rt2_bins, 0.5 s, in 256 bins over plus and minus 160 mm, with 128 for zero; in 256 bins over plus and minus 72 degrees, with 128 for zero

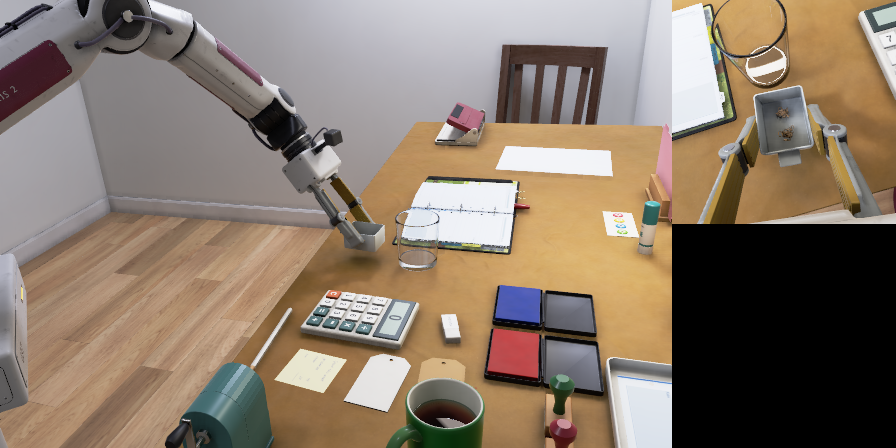R 719 96 60, 38 -48 -79, -79 -62 0, 52. Camera 256 -791 519, 39 83 -41, 89 -45 -6

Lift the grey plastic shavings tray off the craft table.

0 139 121 186 144 106 97 170
